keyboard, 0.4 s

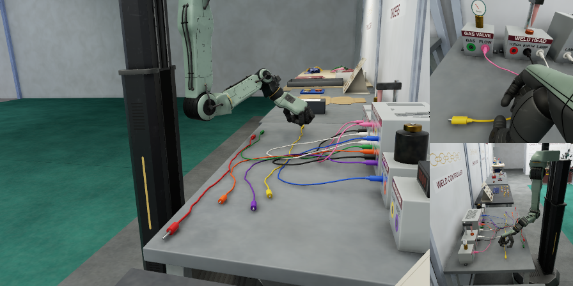R 353 325 1496, 26 89 37, 78 4 -62, 9, tips 22 36 129, 23 77 131, 8 52 89, -13 48 80. Base. Camera 364, -1 25 97, 100 5 0

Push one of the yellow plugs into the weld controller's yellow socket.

> a4 f8 w16 q4 x1
